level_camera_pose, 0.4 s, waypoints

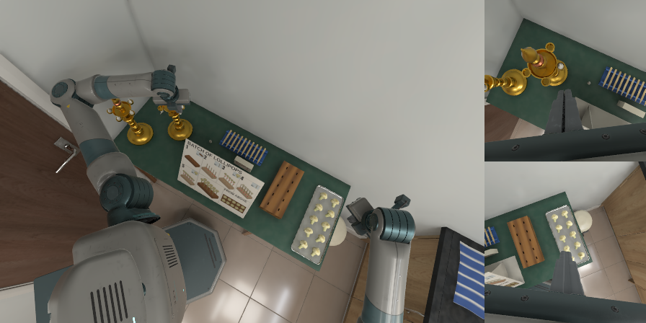R 439 738 71, 22 96 14, 53 0 -85, 0. L -203 862 545, -1 97 25, 100 -1 7, 2. Base. Camera 1227, 8 94 34, 100 -9 0
R610684268522596514553500415000 L449716386499597525600499507002 B500500500

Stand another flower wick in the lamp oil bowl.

R610685267522596514553500415000 L435723395494597525598500522000
